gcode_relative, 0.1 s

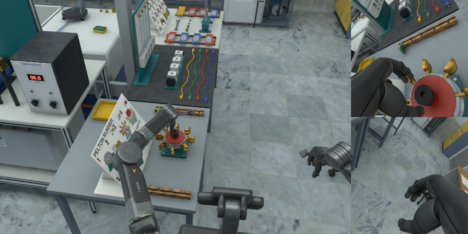R 437 -322 257, 1 0 -100, 100 0 1, 43, tips 15 18 125, 23 75 126, 7 76 126, -10 40 66, -21 39 59. L 709 285 124, 0 0 -100, -94 -34 0, 57, tips 17 -9 125, 24 -81 125, 7 -80 126, -9 -40 66, -22 -39 59. Base. Camera -400 53 1210, 74 13 -66, 16 -99 -2

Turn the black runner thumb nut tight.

T1 G91 G1 X0.7 Y0.7 Z-0.1 A0.0 B0.0 C0.0 S43.1
T2 G91 G1 X-3.6 Y-10.8 Z-1.5 A0.0 B0.0 C0.0 S50.7
